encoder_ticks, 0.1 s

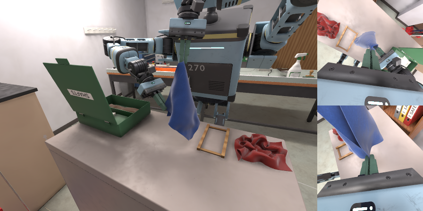R joints 123 49 -110 119 93 -27 -7, 480 -71 157, 23 71 -67, 95 -30 1, 2. L joints 148 13 -96 96 108 -86 103, 462 -4 339, 25 -1 -97, 35 -93 10, 3. Torso joints 420. Base. Camera 943 169 420, -78 -45 -44, -48 88 -5
3444,2608,801,3400,3101,1737,1967,2,3733,2195,961,3144,3273,1064,3222,3,420,0,0,2048

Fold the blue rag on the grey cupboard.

3461,2614,802,3406,3121,1698,1950,2,3725,2204,970,3153,3273,1059,3167,5,420,0,0,2048
